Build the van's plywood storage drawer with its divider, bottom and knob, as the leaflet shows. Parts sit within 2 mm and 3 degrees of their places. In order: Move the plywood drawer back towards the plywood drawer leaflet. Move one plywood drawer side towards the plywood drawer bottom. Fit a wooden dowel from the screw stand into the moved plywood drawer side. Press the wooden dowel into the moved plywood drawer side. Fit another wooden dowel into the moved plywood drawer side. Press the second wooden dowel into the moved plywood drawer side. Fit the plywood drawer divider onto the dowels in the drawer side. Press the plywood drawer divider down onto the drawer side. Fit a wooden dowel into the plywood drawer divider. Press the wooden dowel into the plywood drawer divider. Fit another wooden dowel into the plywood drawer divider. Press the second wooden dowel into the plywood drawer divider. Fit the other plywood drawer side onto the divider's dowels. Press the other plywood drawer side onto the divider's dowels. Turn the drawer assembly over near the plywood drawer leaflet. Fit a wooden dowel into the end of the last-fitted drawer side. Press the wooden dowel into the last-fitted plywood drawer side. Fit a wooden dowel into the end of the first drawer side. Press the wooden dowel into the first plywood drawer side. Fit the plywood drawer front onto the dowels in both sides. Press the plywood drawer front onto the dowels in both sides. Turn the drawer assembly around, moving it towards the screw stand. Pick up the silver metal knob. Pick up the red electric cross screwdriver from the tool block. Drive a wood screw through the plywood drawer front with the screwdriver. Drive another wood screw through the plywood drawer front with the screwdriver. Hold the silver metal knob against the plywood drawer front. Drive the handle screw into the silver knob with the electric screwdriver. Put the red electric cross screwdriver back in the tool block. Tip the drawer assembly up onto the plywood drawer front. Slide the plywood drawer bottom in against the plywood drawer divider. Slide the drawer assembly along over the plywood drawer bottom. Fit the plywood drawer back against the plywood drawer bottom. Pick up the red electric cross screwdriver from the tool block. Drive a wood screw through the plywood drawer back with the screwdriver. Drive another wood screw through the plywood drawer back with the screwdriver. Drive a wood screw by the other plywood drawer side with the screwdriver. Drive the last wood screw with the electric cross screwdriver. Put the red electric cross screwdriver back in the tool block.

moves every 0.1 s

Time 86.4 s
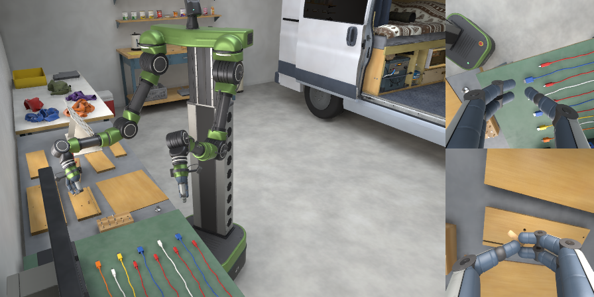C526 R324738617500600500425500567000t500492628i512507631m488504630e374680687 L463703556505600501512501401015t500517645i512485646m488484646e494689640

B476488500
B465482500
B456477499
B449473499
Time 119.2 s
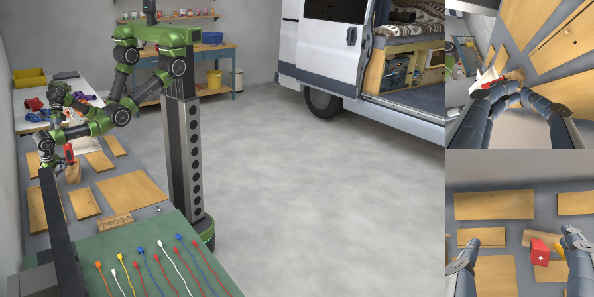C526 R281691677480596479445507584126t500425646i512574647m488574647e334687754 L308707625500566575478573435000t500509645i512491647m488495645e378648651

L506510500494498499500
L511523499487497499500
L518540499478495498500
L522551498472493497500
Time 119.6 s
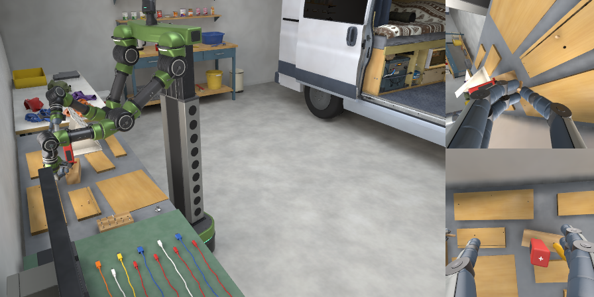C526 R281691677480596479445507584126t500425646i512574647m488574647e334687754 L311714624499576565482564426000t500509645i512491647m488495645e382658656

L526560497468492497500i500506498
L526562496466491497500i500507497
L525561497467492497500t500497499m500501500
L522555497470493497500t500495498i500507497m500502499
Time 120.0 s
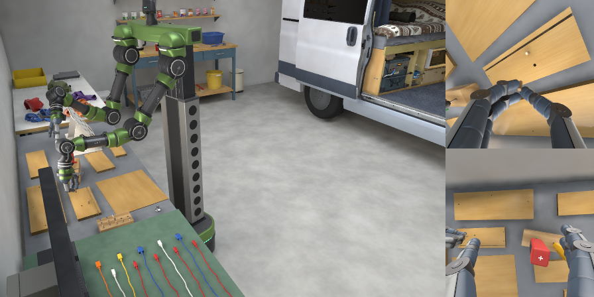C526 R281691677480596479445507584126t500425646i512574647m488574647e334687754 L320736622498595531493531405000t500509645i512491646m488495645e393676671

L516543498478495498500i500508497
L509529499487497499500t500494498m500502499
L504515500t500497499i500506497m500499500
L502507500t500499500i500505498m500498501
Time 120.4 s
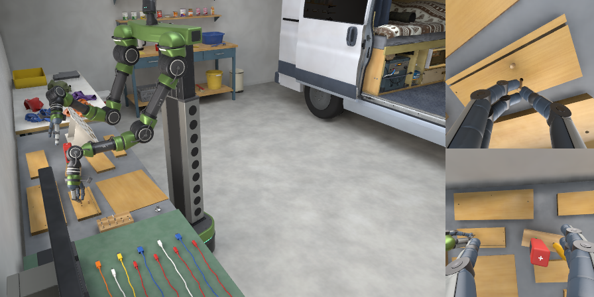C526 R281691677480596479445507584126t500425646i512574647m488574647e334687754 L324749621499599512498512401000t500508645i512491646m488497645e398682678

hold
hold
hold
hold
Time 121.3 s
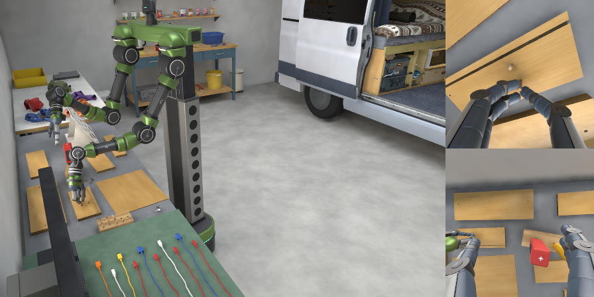C526 R281691677480596479445507584126t500425646i512574647m488574647e334687754 L324750621496600507497507400000t500509646i512491646m488495645e400684680

L500503501
L501504501
hold
L501501500
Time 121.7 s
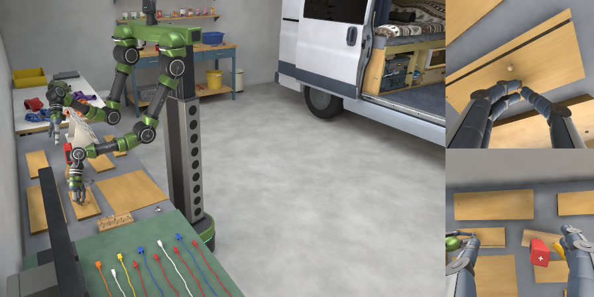C526 R281691677480596479445507584126t500425646i512574647m488574647e334687754 L323751621495600506498506400000t500509646i512492646m488495645e400684680

hold
hold
hold
L501495501
L501491501
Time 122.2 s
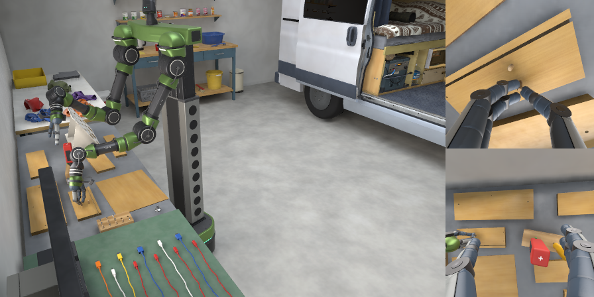C526 R281691677480596479446507584126t500425646i512574647m488574647e334687754 L324751621495600506498506400000t500509646i512492646m488495645e400684680

hold
L500494500t500496499i500504499
Lt500497499
L500498500m500501500
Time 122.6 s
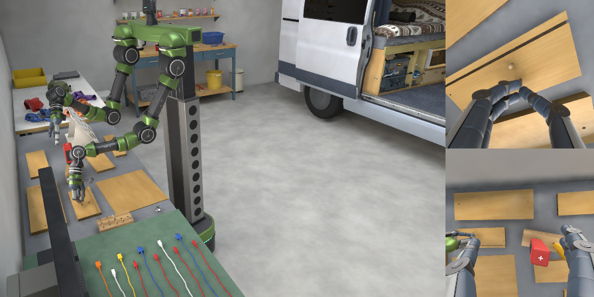C526 R281691677480596479445507584126t500425646i512574647m488574647e334687754 L324749621495600506497506400000t500507645i512494646m488495646e401684680

Lt500498499
Lt500498499
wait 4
L501500500
hold
hold
L501496500t500499500i500501500
L501493500t500501500i500501500
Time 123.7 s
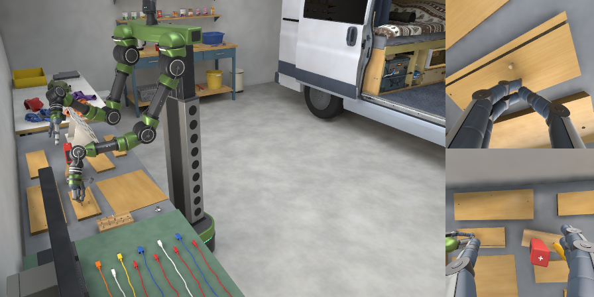C526 R281691677480596479446507584126t500425646i512574647m488574647e334687754 L324749621495600506498506400000t500506645i512494646m488495646e401684680

L500493500t500502500i500498500m500498500
Lt500507500i500493500m500493500
Lt500510501i500489501m500489501
Lt500509501m500490501
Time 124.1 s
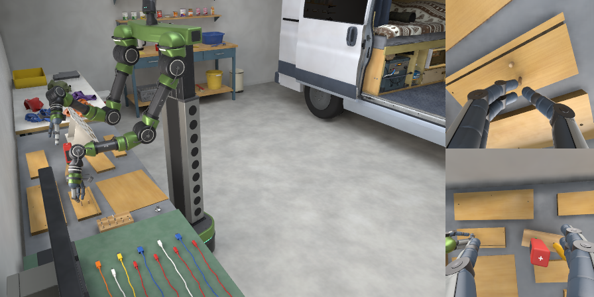C526 R281691677480596479445507584126t500425646i512574647m488574647e334687754 L323747621495600506497506400009t500514645i512487646m488488646e401684680

hold
hold
Lt500501500
Lm500499500
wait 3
L502498502499500500500
L503495507498499499500
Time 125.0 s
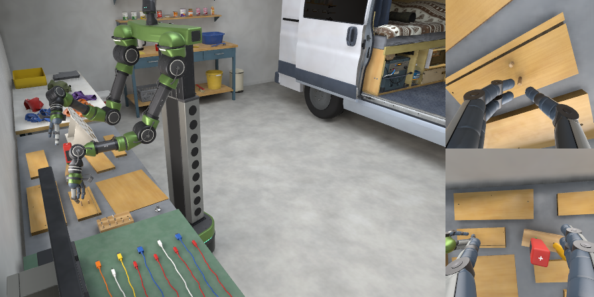C526 R281691677480596479445507584126t500425646i512574647m488574647e334687754 L323747621495600506497506400017t500518645i512483647m488483647e401684680

L504493512496498497500
L505495514495497496500
L504500513496498496500
L503505509497499498500
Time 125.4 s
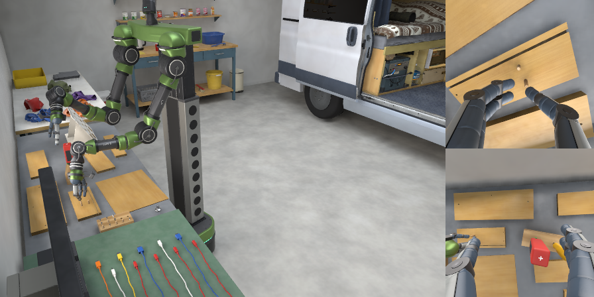C526 R281691677480596479445507584126t500425646i512574647m488574647e334687754 L325746625499600501500501400017t500518645i512483647m488483647e402685683

L502509504499499499500
L501511501
L501510500
L501511501
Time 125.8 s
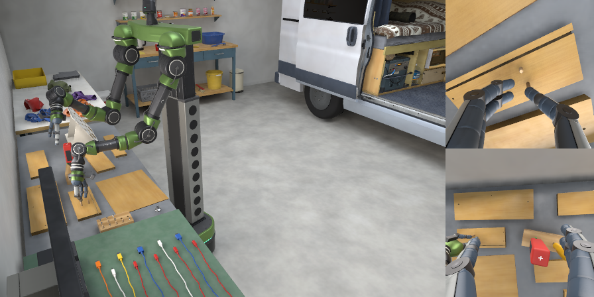C526 R281691677480596479445507584126t500425646i512574647m488574647e334687754 L325749626500600499501499400016t500517645i512483647m488483647e401685684

L501513501t500502501
L501514502
L501515502t500503502
L501515502t500504502
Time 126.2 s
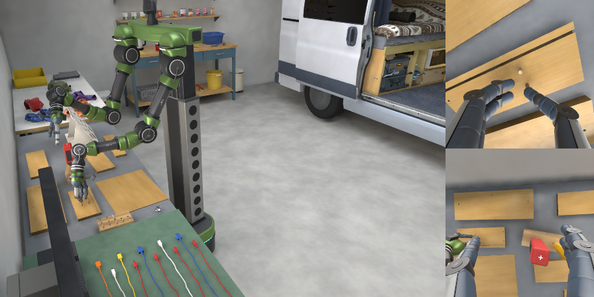C526 R281690677480596479445507584126t500425646i512574647m488574647e334687754 L325750625500600498501498400015t500515644i512483647m488483647e401685684

Lt500505503
Lt500507504
hold
Lt500509505
hold
Lt500510505
Lt500511505
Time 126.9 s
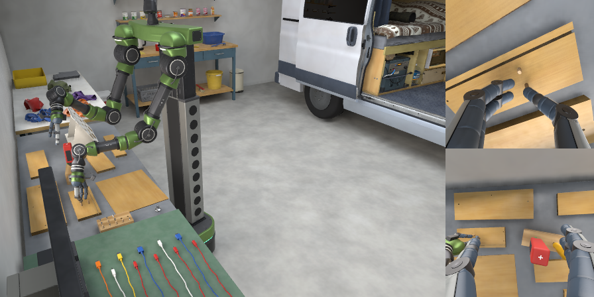C526 R282690677480596479445507584126t500425646i512574647m488574647e333687754 L325750625500600497502497400014t500514644i512483647m488483647e401685684

Lt500512505
Lt500512505
L501516503t500513506
L501518503
L501520503t500514506
L501522503t500515505
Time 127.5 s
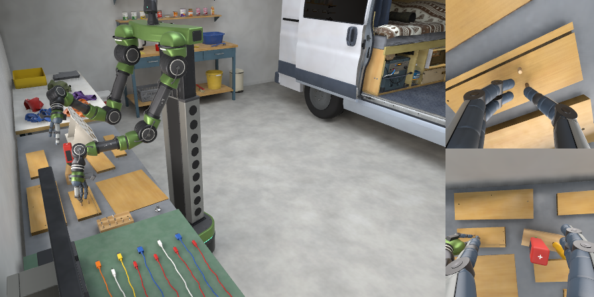C526 R282690678480596479445507584126t500425646i512574647m488574647e333687754 L325750625499600497502497400015t500515645i512483647m488483647e401685684

hold
Lt500516505
L501522502t500517505
hold
Lt500518505
hold
Lt500519506
Lt500519506
Lt500520506
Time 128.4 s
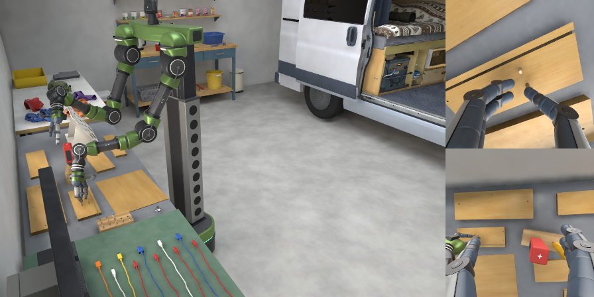C526 R282690678480596479445507584126t500425646i512574647m488574647e333687754 L325750626499600496502496400015t500516644i512483647m488483647e400685684

hold
L501523502
L502523501t500515505
L500510499t500501500
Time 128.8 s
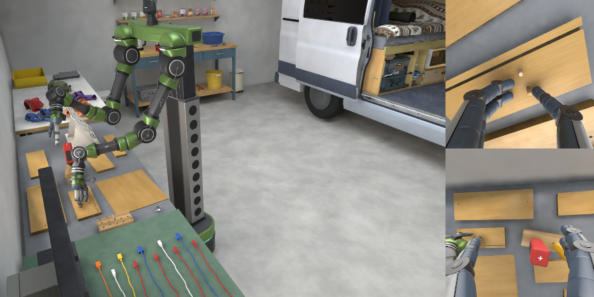C526 R281691677480596479446507584126t500425646i512574647m488574647e333687754 L324754626500600498501498400029t500530649i512483647m488483647e400685684

L503510502t500499500
L503511503t500496500
Lt500494499
Lt500491499
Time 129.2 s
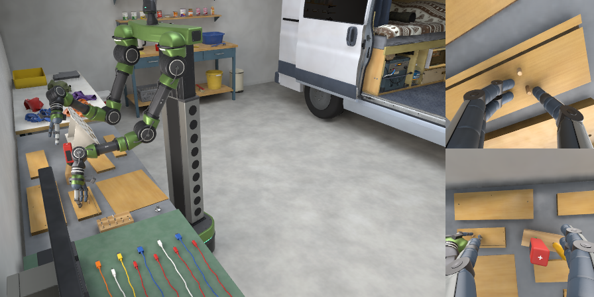C526 R281690677480596479445507584126t500425646i512574647m488574647e333687754 L324754625499600497501497400030t500530649i512483647m488483647e400684683

Lt500489498
Lt500488498
Lt500486497
Lt500489497i500501500m500501500
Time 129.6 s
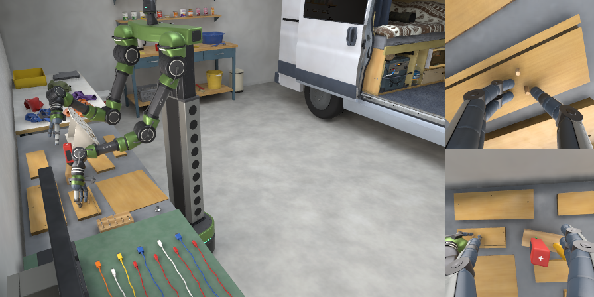C526 R281690677480596479445507584126t500425646i512574647m488574647e333687754 L324754625499600497501497400024t500525647i512484647m488483647e400684683

Lt500488496i500504498m500505498
Lt500486495i500509497m500508497
L504507504t500483493i500511496m500510496
L504498504t500482493i500511496m500510496
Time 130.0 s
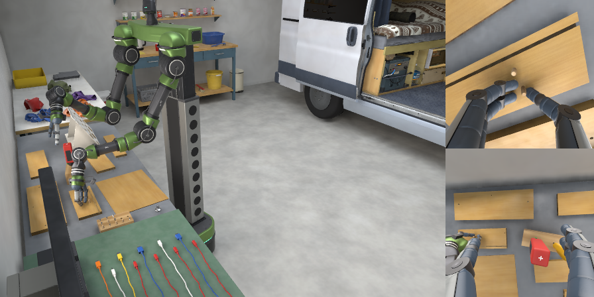C526 R281691677480596479445507584126t500425646i512574647m488574647e333687754 L324755625500600498501498400007t500515643i512491644m488490644e400684683

L503487504t500489496i500506498m500505498
L501474502t500497500i500501501m500500501
L500467501t500506504i500496503m500495503
L501470501t500512505i500487504m500489504
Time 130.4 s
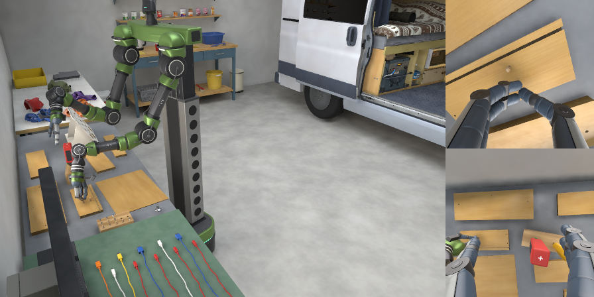C526 R281691677480596479446507584126t500425646i512574647m488574647e334687754 L325749626500600500501500400000t500508641i512494644m488493643e402685684

L501477500t500510504m500490503
L501486500
hold
Li500499500
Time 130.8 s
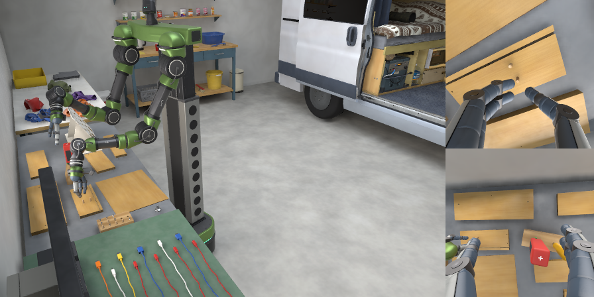C526 R281691677480596479446507584126t500425646i512574647m488574647e334687754 L325743626500600500501500400016t500517645i512484646m488484646e402685684

hold
L502499504500501500500t500507500i500494500m500493500
L505500513500503500500t500515500i500485500m500485500
L509501526500507500500t500522500i500478500m500478500
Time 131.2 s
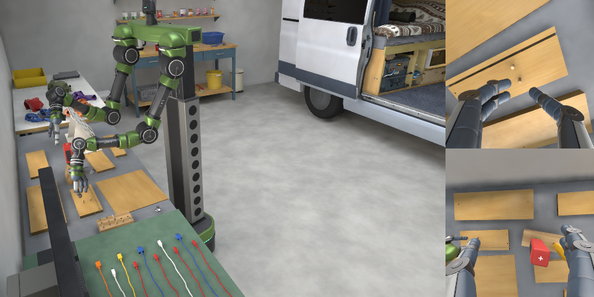C526 R281691677480596479445507584126t500425646i512574647m488574647e334687754 L326743628500600500499500400035t500527645i512474647m488474646e403686685

L514502542500511500500t500526500i500474500m500474500
L519502555500515500500t500522500i500477500m500477500
L522502564500518500500
L523503569500519500500
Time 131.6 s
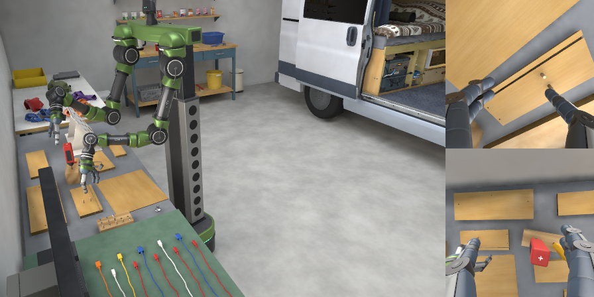C526 R281691677480596479445507584126t500425646i512574647m488574647e334687754 L332743648500600499480499402085t500551646i512450647m488450647e414692694

L524503571501520500500
L523503570501520500500t500501500
L522503564501518500500
L519503555501515500500
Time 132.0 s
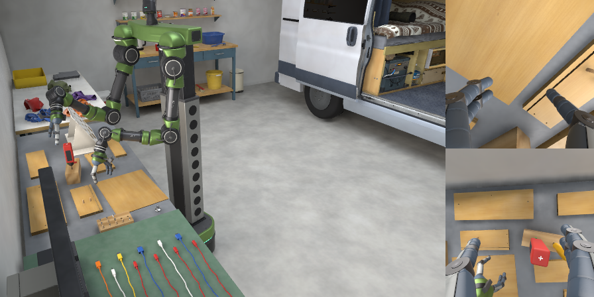C526 R281691677480596479445507584126t500425646i512574647m488574647e333687754 L340744672500600500458499409087t500553645i512448647m488448647e430695702

L514502542501512500500
L510501528501508500500
L505500515
L503500507500502500500
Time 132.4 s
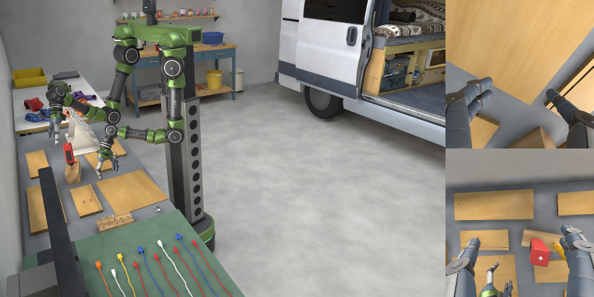C526 R281691677480596479445507584126t500425646i512574647m488574647e333687754 L343745681500600500450500413087t500553645i512448647m488448647e437696704

hold
L501500501
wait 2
R501498501 L501499500
R501493501e499494499 L501494500e498494500
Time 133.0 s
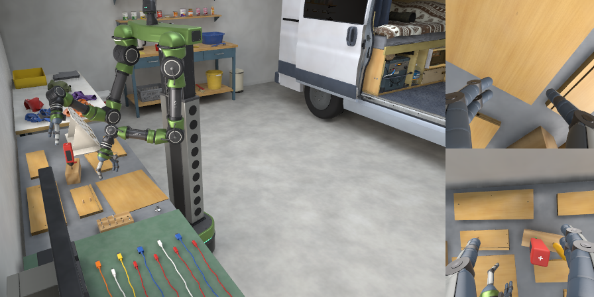C526 R281690677480596479445507584126t500425646i512574647m488574647e333687754 L343745681500600500450500414087t500553645i512448647m488448647e438696704

R501485500e499486499 L500486500e498486500
R501477500e499478499 L500477501e498479500
R501470500e498474498 L501470501e498475500
R501469501e498473498 L501469501e499474500
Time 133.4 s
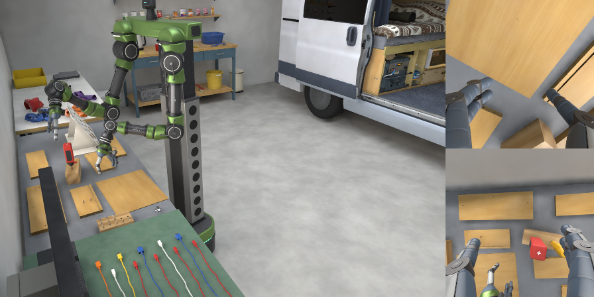C526 R281682677480596479446507584126t500425646i512574647m488574647e333681753 L343737681500600500450500414087t500553645i512448647m488448647e437690704

R501471501e499473499 L501471500e499474500
R501472501e499474499 L501473500e498474500
R501474500e500474500 L501475500e499475500
R501475500e500475500 L501475500e499475500
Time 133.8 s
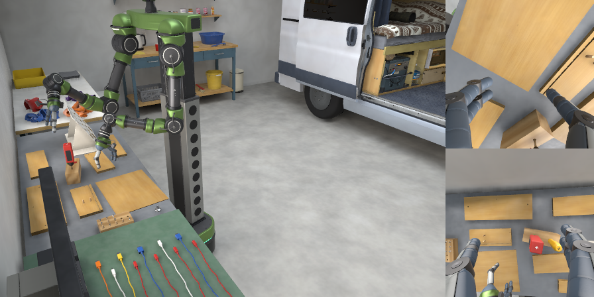C526 R281674677480596479446507584126t500425646i512574647m488574647e333671753 L343728681500600500450500414087t500553645i512448647m488448647e437681704

R501479500e501476501 L501479501e499475500
R501486501e502481502 L501486501e499480500
hold
hold
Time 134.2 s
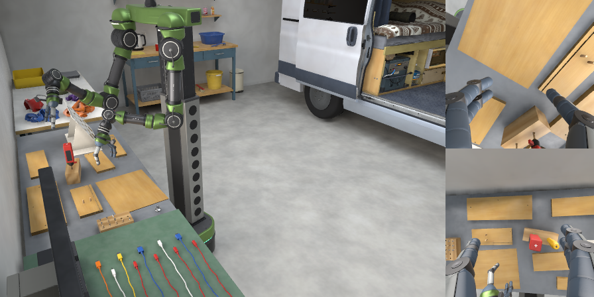C526 R281668677480596479445507584126t500425646i512574647m488574647e333664754 L343723681500600500450500414087t500553645i512448647m488448647e438674704

hold
hold
hold
B500497500
B499488500
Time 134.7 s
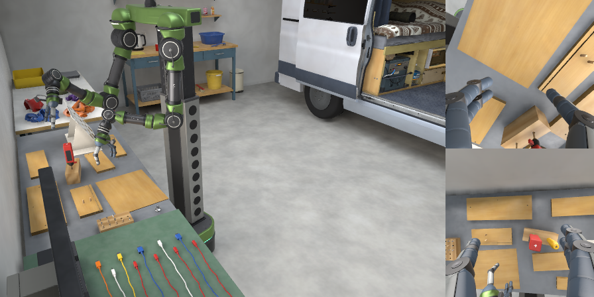C526 R281668677480596479445507584126t500425646i512574647m488574647e333664754 L342723682500600500450500414087t500553645i512448647m488448647e437674704

B498477500
B497466500
B497457499
B496449499
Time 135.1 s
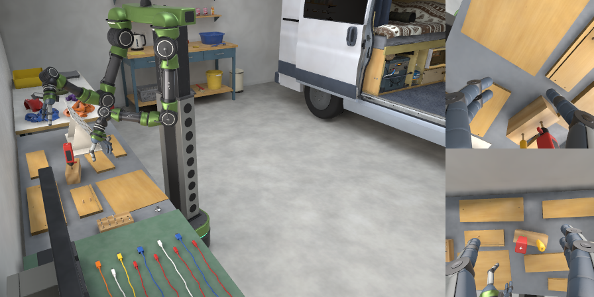C526 R270668690480596479446507584126t500425646i512574647m488574647e324664765 L332723694500600500450500414087t500553645i512448647m488448647e428674715

B496444499
R501499500 B495441500
B495441500
B495442499
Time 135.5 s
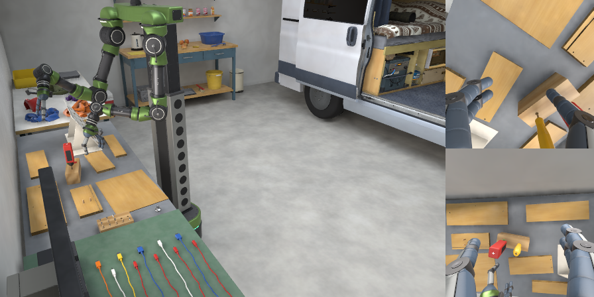C526 R253668710480596479446507584126t500425646i512574647m488574647e308664784 L315723714500600500449500414087t500553645i512448647m488448647e412674734

B496446499
B497452499
B497461500
B498470500
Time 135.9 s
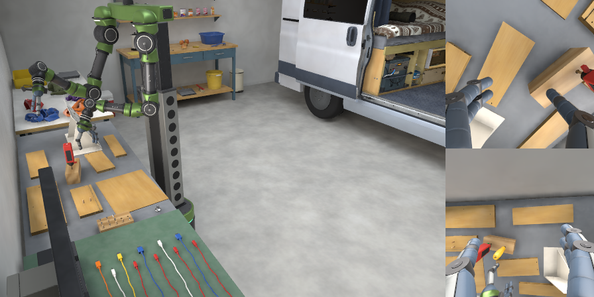C526 R239668726480596479446507584126t500425646i512574647m488574647e294664801 L301723730500600500449500414087t500553645i512448647m488448647e398674751

B499481500
B499492500
hold
hold
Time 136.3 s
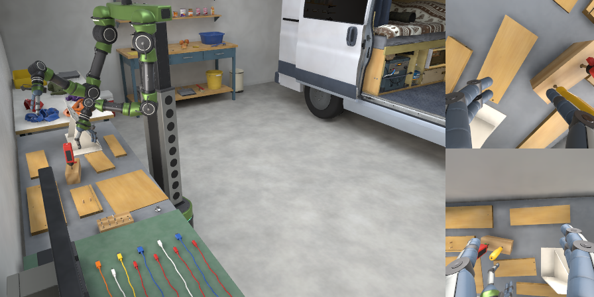C526 R238668728480596479446507584126t500425646i512574647m488574647e291664805 L300723732500600500449500414087t500553645i512448647m488448647e395674755

hold
hold
L499499502
hold
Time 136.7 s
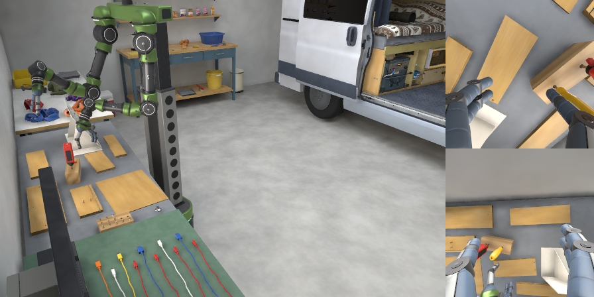C526 R238668728480596479446507584126t500425646i512574647m488574647e291664805 L299723732500600500449500414087t500553645i512448647m488448647e395674754

hold
hold
hold
L508501509500501500500
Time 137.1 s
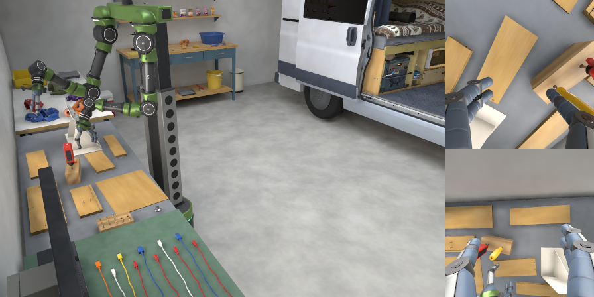C526 R238668728480596479446507584126t500425646i512574647m488574647e291664805 L300723732500600500449500414087t500553645i512448647m488448647e395674754

L515504520500503500500
L525507535500505500500
L533510546500506500500
L537512556500508500500
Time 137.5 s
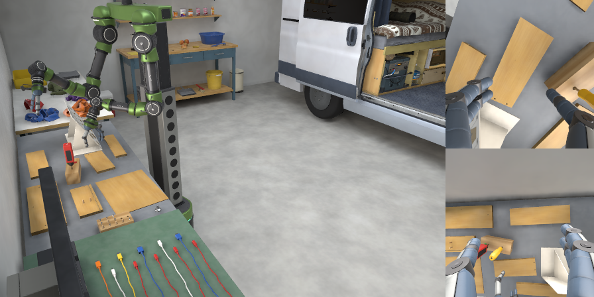C526 R238668728480596479446507584126t500425646i512574647m488574647e291664805 L307725742500600500445500416087t500553645i512448647m488448647e403673754

L537515561500510500500
L533517565501511500500
L529518567501512500500
L524520569501513500500
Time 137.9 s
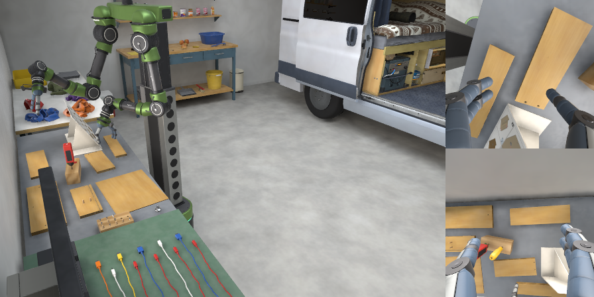C526 R238668728480596479446507584126t500425646i512574647m488574647e291664805 L319731767499600499434499425087t500553645i512448647m488448647e411672750

L520522570501515499500
L513523571501516499500
L506524570501516499500
L495524563501516500500
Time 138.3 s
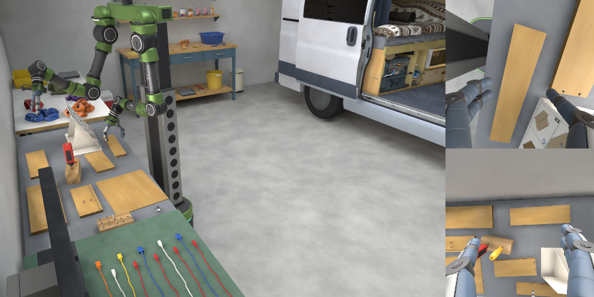C526 R238668728480596479446507584126t500425646i512574647m488574647e291664805 L323740791500600499421499439087t500553645i512448647m488448647e405673748

L486522553501515500500
L481517538501512500500
L481512524501508500500
L487507511501505500500
